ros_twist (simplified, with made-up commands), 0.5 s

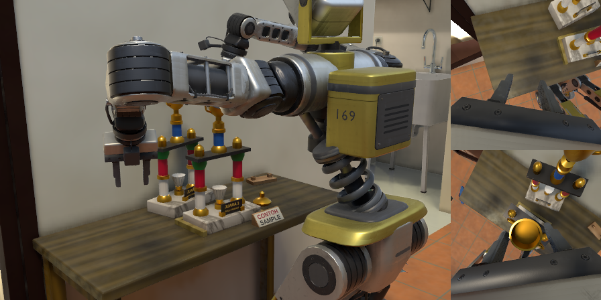R 389 18 342, 21 22 -95, 73 -69 0, 70. L 318 341 206, 37 -20 -91, -48 -88 0, 50. Base. Camera -617 893 532, 72 -65 -24, -67 -74 -1

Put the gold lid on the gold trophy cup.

right_twist: {linear: {x: -0.065, y: -0.076, z: 0.059}, angular: {x: 0.00, y: 0.00, z: 0.02}}
right_gripper: {position: 0.070}
left_twist: {linear: {x: 0.000, y: 0.000, z: 0.000}, angular: {x: 0.00, y: 0.00, z: 0.00}}
left_gripper: {position: 0.050}
cmd_vel: {linear: {x: 0.000, y: 0.000}, angular: {z: 0.000}}
